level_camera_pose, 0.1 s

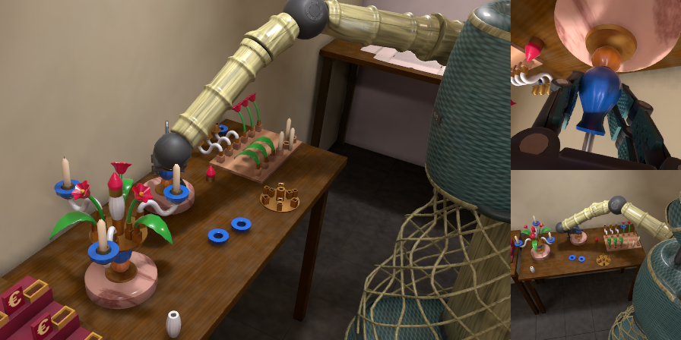R -179 788 1257, -17 64 75, -98 0 -22, 45. Base. Camera 885, 4 53 85, 100 -8 0
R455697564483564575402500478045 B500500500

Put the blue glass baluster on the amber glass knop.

R455698564483565575402500478037
